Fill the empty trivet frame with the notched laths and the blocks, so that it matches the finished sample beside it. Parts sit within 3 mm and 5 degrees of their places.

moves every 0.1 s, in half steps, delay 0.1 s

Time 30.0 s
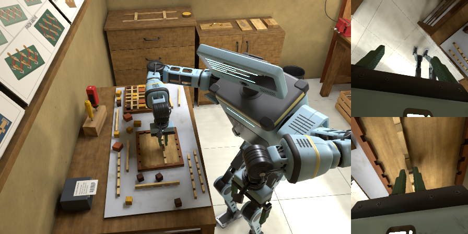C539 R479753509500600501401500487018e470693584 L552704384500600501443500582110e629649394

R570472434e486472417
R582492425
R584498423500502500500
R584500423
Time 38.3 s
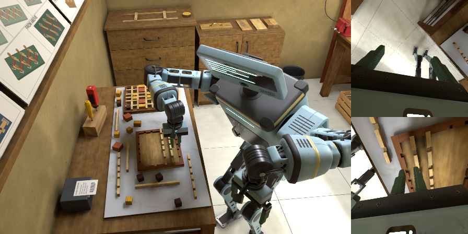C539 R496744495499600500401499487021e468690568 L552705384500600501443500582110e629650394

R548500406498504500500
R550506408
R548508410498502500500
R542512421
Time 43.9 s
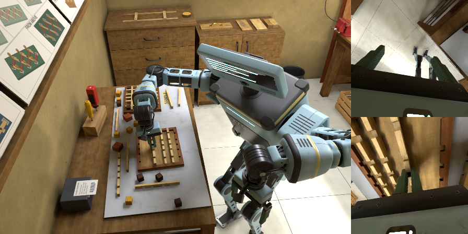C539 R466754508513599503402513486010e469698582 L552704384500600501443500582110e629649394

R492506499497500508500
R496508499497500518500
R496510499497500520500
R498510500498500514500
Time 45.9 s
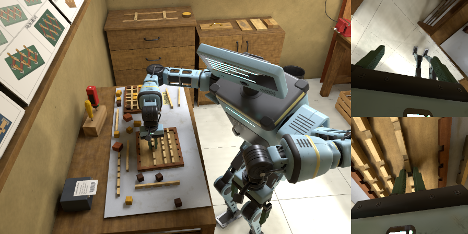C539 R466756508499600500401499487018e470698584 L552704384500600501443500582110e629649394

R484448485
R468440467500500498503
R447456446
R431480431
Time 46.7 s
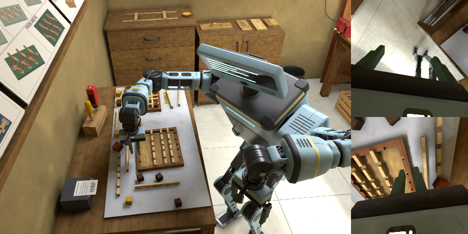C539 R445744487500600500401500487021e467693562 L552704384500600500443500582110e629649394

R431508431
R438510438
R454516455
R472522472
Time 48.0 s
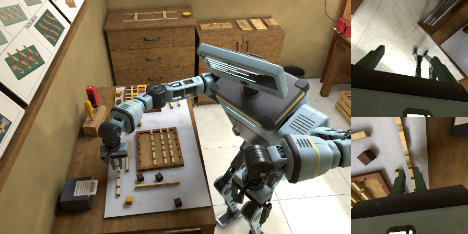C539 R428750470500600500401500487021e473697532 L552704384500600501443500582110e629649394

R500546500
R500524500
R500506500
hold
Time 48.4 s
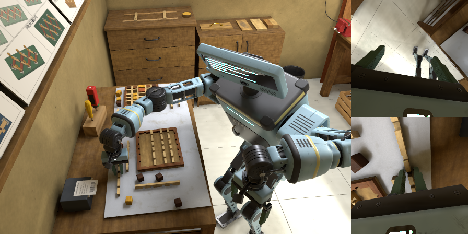C539 R428759470500600500401500487021e473701533 L552705384500600501443500582110e629649394

R500500500500500500480
hold
hold
hold
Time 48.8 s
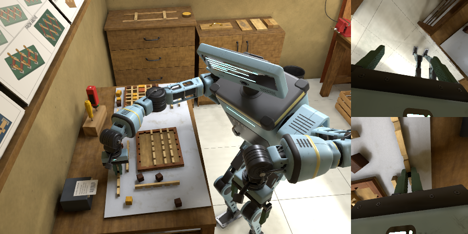C539 R428759470500600500401500487010e473701532 L552704384500600501443500582110e629649394

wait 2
R500486500
R502468500
R505442507
R514428516500500498500
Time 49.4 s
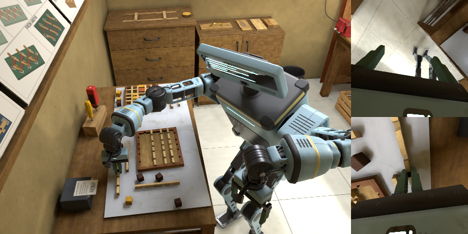C539 R428756470500600500401500487010e473699533 L552705384500600501443500582110e629649394

R532442541503500496500
R551470566503500492500
R561488580501500490500
R565496582501500490500
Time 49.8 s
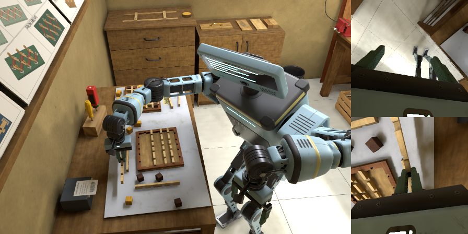C539 R435744478502600501401502486010e469694546 L552705384500600501443500582110e629649393

R567502583502500488500e494498596
R565506582504500488500
R561512578503500490500
R558522571501500490500
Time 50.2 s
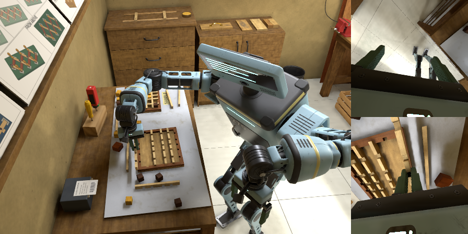C539 R449744496508600502401508486010e467694568 L552705384500600501443500582110e629649393

R541528551501500492500
R521530525
R507520507
hold
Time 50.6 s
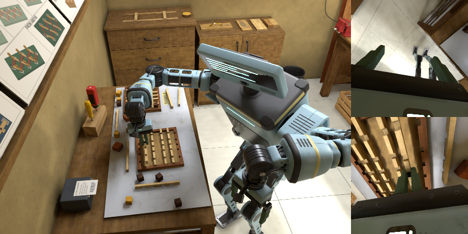C539 R457749507512599502402513486010e469697580 L552704384500600501443500582110e629649394

R500502500
hold
hold
R500504500
R500508502
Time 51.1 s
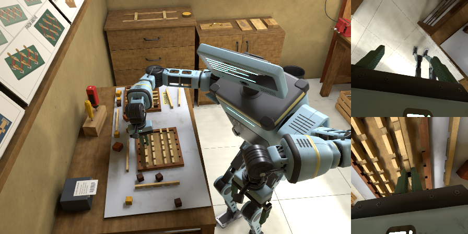C539 R458750507513599502402513486010e469697580 L552704384500600501443500582110e629649394

R500512502
R500512502
R500512500
R500512500
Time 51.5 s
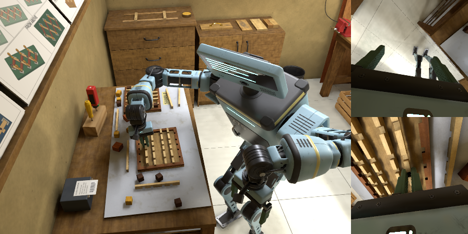C539 R458753507513599503402513486010e469698580 L552704384500600501443500582110e629649394

R500508498
R501504494
R501504494
R498504498498500498500
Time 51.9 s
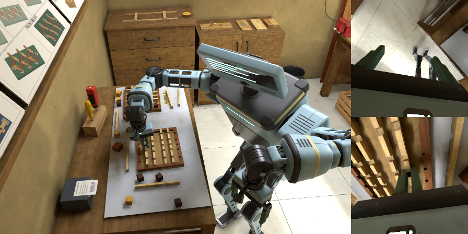C539 R458754507513599502402513486010e469699580 L552704384500600501443500582110e629649394

R494504499
R490504499500500500500
R494506499499500508500
R496508499497500518500
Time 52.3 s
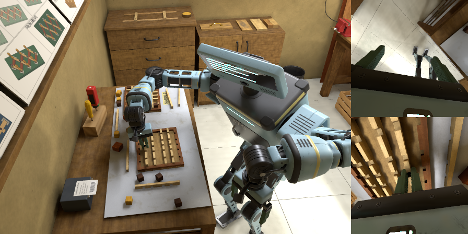C539 R457754507514599502402514486010e469699579 L553704384500600501443500582110e629649394

R496510501497500518500
R498510502498500514500
R500512502499500510500
R500510502499500508500
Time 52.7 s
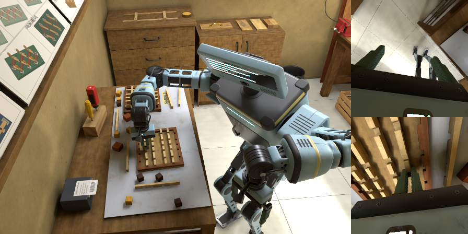C539 R457756507502600500401502486010e469700581 L552704384500600501443500582110e629649394

hold
hold
R500500500
hold
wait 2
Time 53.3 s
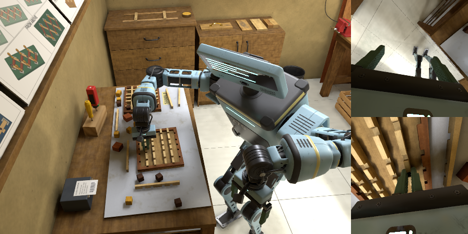C539 R457757507500600500401500486010e469700582 L552705384500600501443500582110e629649394

hold
R500500500500500500510
R500500500500500500508
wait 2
R500494500
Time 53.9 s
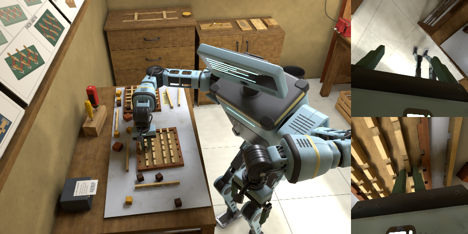C539 R457757507500600500401500486018e469700582 L552704384500600501443500582110e629649394

R500482500
R493460507
R481440519
R462442541
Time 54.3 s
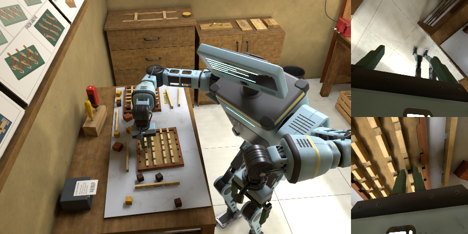C539 R457752507500600500401500486018e470698583 L552705384500600501443500582110e629649394

R444464563
R430486577500502500503
R425496580
R427500580e518496543
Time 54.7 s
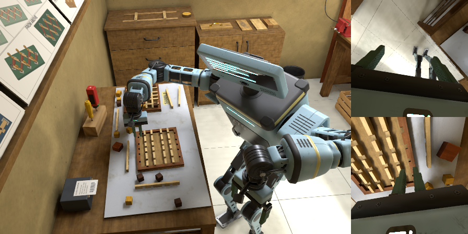C539 R446744520500600500401500487020e472696591 L552704384500600501443500582110e629649394

R427500580502502502500
R428500578
R428502578
R428504578
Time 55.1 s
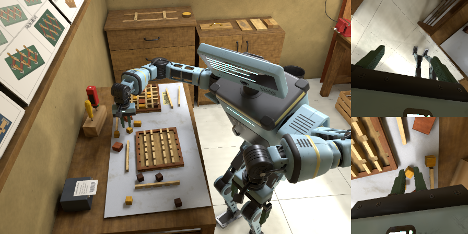C539 R430744537499600500401499488021e475696598 L552704384500600501443500582110e629649393

R430508577500502502500
R445514561
R466520537
R484518516
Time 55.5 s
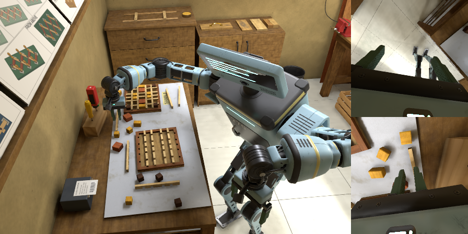C539 R416745553499600500401499489021e476697600 L552704384500600501443500582110e629649393

hold
hold
hold
hold
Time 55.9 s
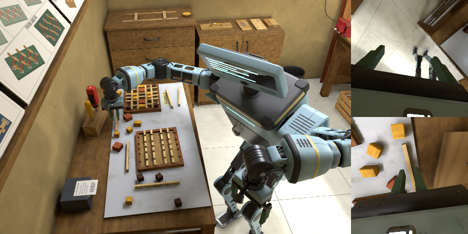C539 R413748555499600500401499489021e476698600 L552704384500600501443500582110e629649394

R500512500
R502528500500500498500
R502546500
R500554500
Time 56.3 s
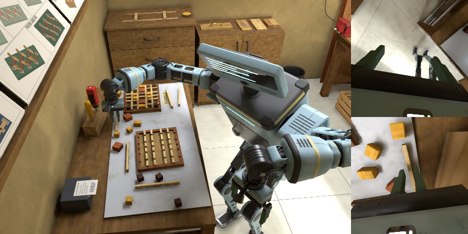C539 R414752555499600500401499489021e476699600 L552704384500600501443500582110e629649394

R500540500
R500518500
hold
hold
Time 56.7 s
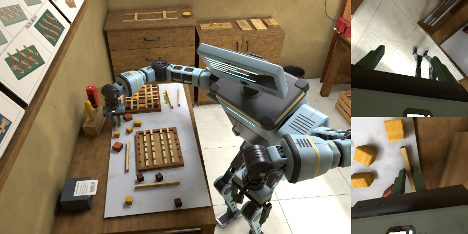C539 R414759555499600500401499489021e476701599 L552704384500600501443500582110e629649394

R500500500500500500480
hold
hold
hold
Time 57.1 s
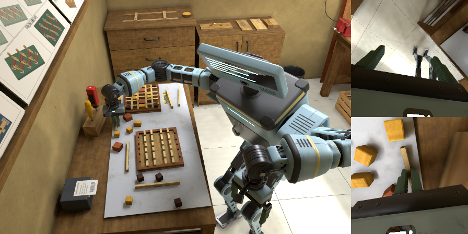C539 R414759555499600500401499489009e476701599 L552704384500600501443500582110e629649394

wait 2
R500486500
R500466500e502482502
R505442493500504500500
R513428484500510498500
